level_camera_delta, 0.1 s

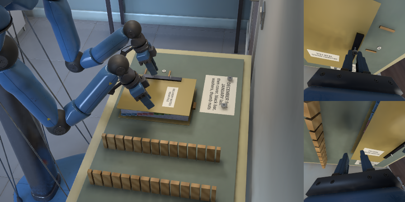R -74 1056 1140, 41 91 12, -28 0 96, 36. L -54 1103 1388, 34 94 -4, 12 0 99, 16. Base. Camera 1214, -4 68 73, 100 6 0

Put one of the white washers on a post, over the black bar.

R500500500 L499502500500500500484 B500500500
